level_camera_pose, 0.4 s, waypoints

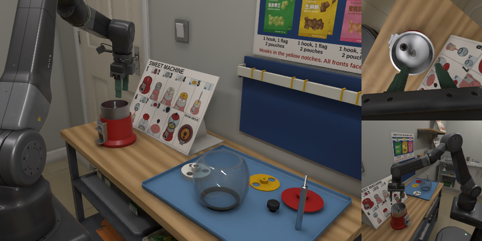R -221 361 1201, -10 98 14, 23 -12 97, 55. Base. Camera 560, 0 37 93, 100 0 0
R445590550490598514523488597055 B500500500

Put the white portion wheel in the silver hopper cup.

R454592536483592535560481578060
